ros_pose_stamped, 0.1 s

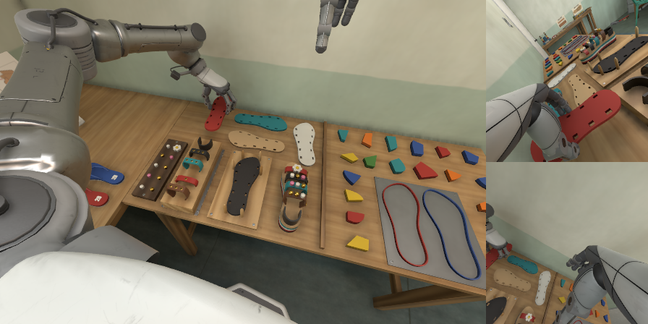R 545 69 438, 0 0 -100, 100 0 0, 104, tips 9 -10 133, 25 112 135, 7 113 135, -11 113 131. L 684 384 76, 1 -2 -100, -17 99 -2, 59, tips 12 -11 134, 26 -84 136, 7 -89 135, -11 -45 61. Base. Head 24 52. Camera 125 34 577, 56 25 -79, 41 -91 0
right_pose: {position: {x: 0.5450, y: 0.0693, z: 0.4376}, orientation: {x: 0.707, y: 0.707, z: -0.002, w: 0.000}}
right_gripper: {position: 0.1037}
right_thumb: {thumb_x: 0.0088, thumb_y: -0.0100, thumb_z: 0.1331}
right_index: {index_x: 0.0249, index_y: 0.1122, index_z: 0.1349}
right_middle: {middle_x: 0.0065, middle_y: 0.1127, middle_z: 0.1353}
right_ring: {ring_x: -0.0114, ring_y: 0.1131, ring_z: 0.1313}
left_pose: {position: {x: 0.6839, y: 0.3839, z: 0.0762}, orientation: {x: -0.086, y: 0.996, z: -0.011, w: 0.005}}
left_gripper: {position: 0.0595}
left_thumb: {thumb_x: 0.0121, thumb_y: -0.0107, thumb_z: 0.1337}
left_index: {index_x: 0.0258, index_y: -0.0840, index_z: 0.1356}
left_middle: {middle_x: 0.0066, middle_y: -0.0889, middle_z: 0.1352}
left_ring: {ring_x: -0.0110, ring_y: -0.0452, ring_z: 0.0611}
base: {forward: 0.0000, left: 0.0000, turn_left: 0.000}
head: {pan: 0.422, tilt: 0.902}

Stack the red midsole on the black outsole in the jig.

right_pose: {position: {x: 0.5454, y: 0.0692, z: 0.4373}, orientation: {x: 0.707, y: 0.707, z: -0.001, w: 0.000}}
left_pose: {position: {x: 0.6734, y: 0.3358, z: 0.0850}, orientation: {x: -0.085, y: 0.996, z: -0.012, w: 0.002}}
left_gripper: {position: 0.0447}
left_thumb: {thumb_x: 0.0128, thumb_y: -0.0202, thumb_z: 0.1333}
left_index: {index_x: 0.0247, index_y: -0.0797, index_z: 0.1347}
left_middle: {middle_x: 0.0062, middle_y: -0.0851, middle_z: 0.1349}
left_ring: {ring_x: -0.0110, ring_y: -0.0457, ring_z: 0.0602}
